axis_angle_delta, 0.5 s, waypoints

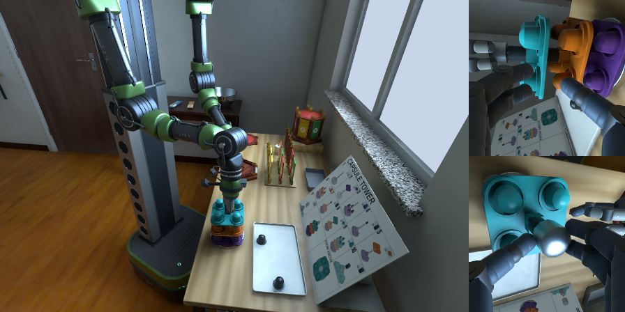R 487 -171 181, -26 33 -91, -56 71 42, 28, tips 0 -20 145, 12 26 146, -12 24 147. L 435 -84 117, 51 -85 -15, -8 13 -99, 27, tips 0 23 146, 12 -22 147, -12 -22 146. Base. Camera 809 -675 722, -44 73 -53, 85 53 3

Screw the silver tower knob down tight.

right position: -0.3 0.0 0.0; rotation: 0.00 0.00 -1.00 46.9; gripper: 1.3; thumb: 0.0 0.6 -0.2; index: 0.0 -0.8 -0.2; middle: 0.0 -0.8 -0.2
left position: 0.0 -0.1 0.0; gripper: 2.8; middle: 0.0 0.0 0.1
base: 0.0 0.0 0.0
